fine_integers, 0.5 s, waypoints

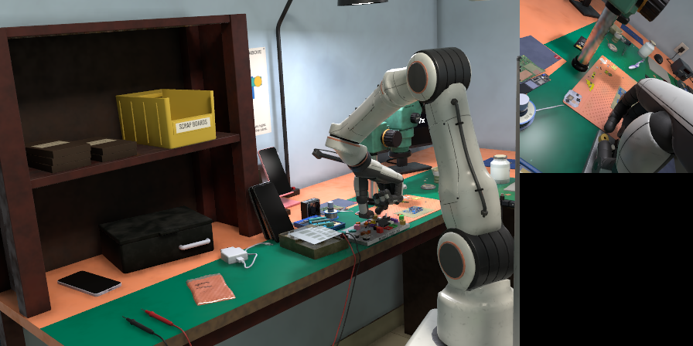R 430 -426 18, -1 -4 -100, -28 -96 5, 5, tips 24 48 155, 26 86 157, 9 62 105, -14 58 93, -30 55 85. Camera -201 1183 560, 52 -83 -22, -86 -51 -8
42959,-42639,1765,30643,-4436,-30,507,2436,4759,15483,2567,8609,15717,892,6182,10505,-1378,5755,9336,-2991,5522,8452

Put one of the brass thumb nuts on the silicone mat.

42919,-42602,1622,30645,-4442,-19,0,2436,5259,15483,2567,7962,15721,880,6240,10480,-1385,5762,9314,-3005,5529,8373
